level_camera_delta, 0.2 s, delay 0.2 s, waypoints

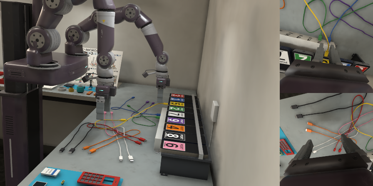R -121 387 1071, 0 100 0, 14 0 99, 94. L 138 408 1399, 2 100 0, 7 0 100, 22. Base. Camera 523, 2 26 96, 100 -8 0

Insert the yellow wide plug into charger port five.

R500500500500500500500 L397496460500451501506 B500500500
